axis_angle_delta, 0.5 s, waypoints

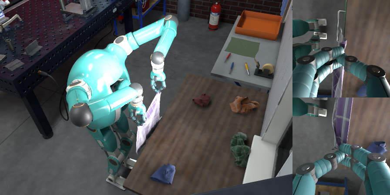R 320 -167 1040, 0 0 -100, 98 18 0, 0, tips 0 -3 142, 12 5 146, -12 4 145. L 316 110 1039, 1 0 -100, 100 0 1, 0, tips 0 1 142, 12 -4 144, -12 -4 146. Base. Camera 769 -917 2078, -33 63 -70, 90 43 -4

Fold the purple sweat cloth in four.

right position: 5.1 -0.1 -2.2; rotation: -0.91 -0.04 0.41 0.3; thumb: 0.0 1.7 -1.0; index: 0.0 -1.6 -0.8; middle: 0.0 -1.3 -0.8
left position: 5.0 0.1 -2.2; rotation: 0.92 -0.12 0.36 0.1; thumb: 0.0 -1.5 -0.9; index: 0.0 1.3 -0.7; middle: 0.0 1.6 -0.9
base: 0.0 0.0 0.0
